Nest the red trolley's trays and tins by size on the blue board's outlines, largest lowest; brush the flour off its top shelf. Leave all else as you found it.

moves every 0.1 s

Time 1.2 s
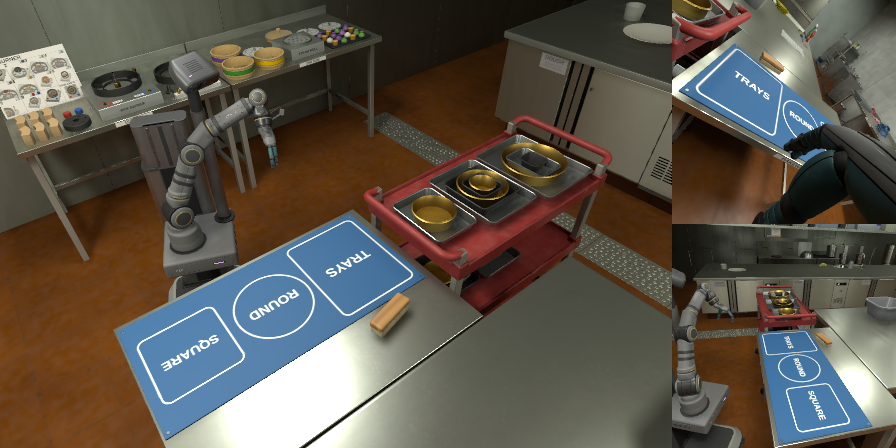C541 R432739626500600500524500403080t513490603i518589604m503590605e358729626

R499499499
R499497499
R499492499e500493500
R499484499e500484500
R499475498e500476500
R499467498e503473501
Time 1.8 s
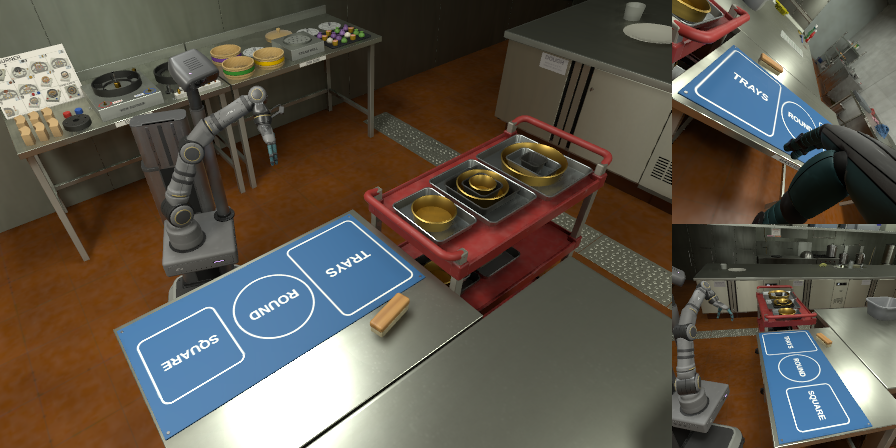C541 R432736626500600500524500403080t513490603i518589604m503590605e358725626

R500465499e504473502
R500466499e503472501
R500468499e501471501
R499468499e501470500
R499469499e500470500
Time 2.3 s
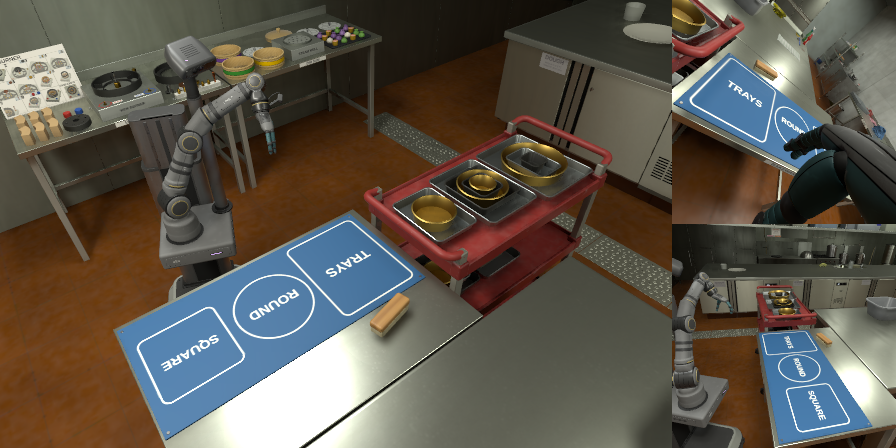C541 R432724626500600500524500403080t513490603i518589604m503590605e359715626

R499469499e501470500
R499470498e500470500
R499470498e500470500
R499471498e499470500
R499474499e497469499
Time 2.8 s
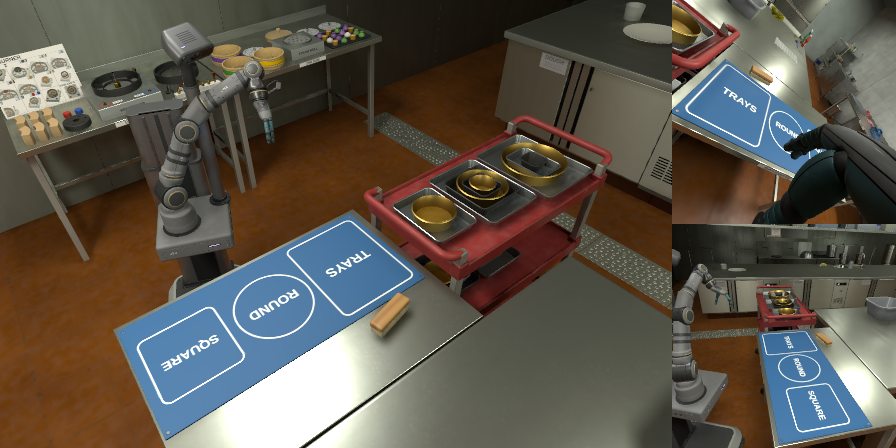C541 R432712626500600500524500403080t513490603i518589604m503590605e359704626

R500481499e496472498
hold
hold
hold
hold
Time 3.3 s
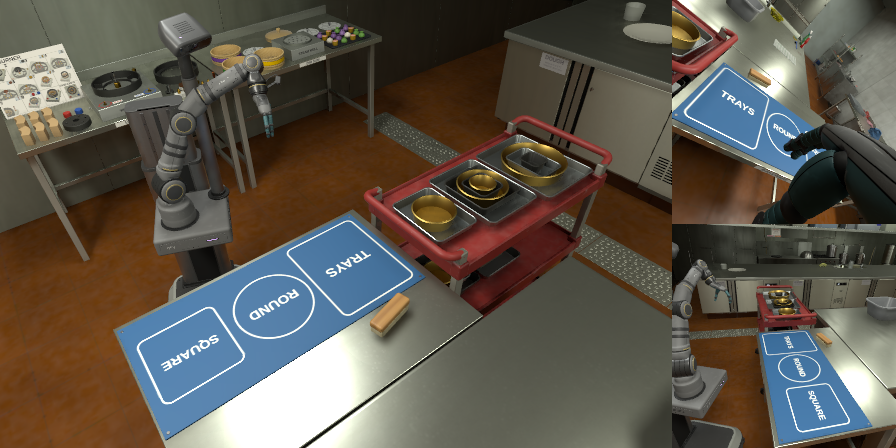C541 R432707626500600500524500403080t513490603i518589604m503590605e358697626

hold
B500501500
B498503501
B496507502
R499499499 B493512503
B491517504
